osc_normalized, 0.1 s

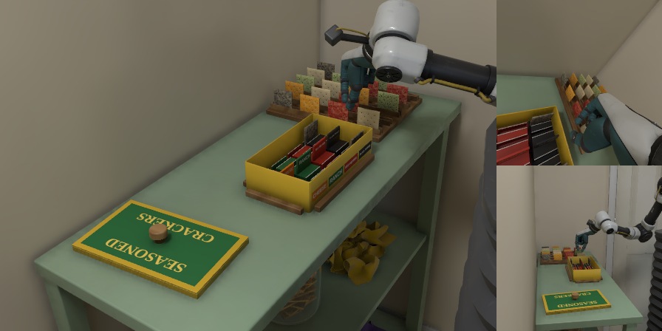R 399 -441 105, 15 -1 -99, 49 -87 8, 5, tips 15 32 125, 16 61 126, 6 43 74, -10 40 66, -21 39 59. Base. Camera 186 629 589, 33 -80 -50, -93 -35 -5

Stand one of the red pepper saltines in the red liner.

[0.025, -0.062, -0.006, -0.002, -0.041, -0.187, 0.90, 0.000, 0.000, 0.000, 0.000, 0.000, 0.000, 0.000, 0.000, 0.000, 0.000, 0.000, 0.000, 0.000, 0.000, 0.000, 0.000, 0.000, 0.000]
